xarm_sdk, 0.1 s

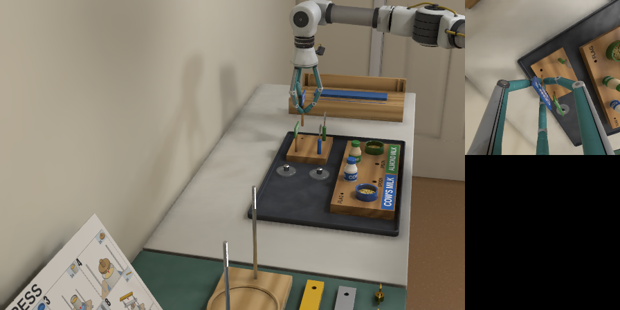R 682 -459 129, 0 0 -100, -58 82 0, 3, tips 0 -9 199, 6 4 199, -6 4 199. Base. Camera 229 1260 836, 34 -83 -44, -93 -36 -3
arm.set_servo_cartesian([682.1, -459.4, 129.4, -179.8, 0.0, -144.8])
arm.set_gripper_position(15)
arm.move_thumb(0.0, -8.8, 198.9)
arm.move_index(6.5, 4.3, 198.9)
arm.move_middle(-6.3, 3.9, 198.8)
base.move(0.0, 0.0, 0.0)

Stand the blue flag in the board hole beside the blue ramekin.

arm.set_servo_cartesian([664.5, -431.2, 188.8, -179.9, 0.0, -144.8])
arm.set_gripper_position(0)
arm.move_thumb(0.0, -0.3, 195.9)
arm.move_index(-4.2, -2.5, 194.1)
arm.move_middle(4.4, -2.9, 194.0)
base.move(0.0, -0.1, 0.0)
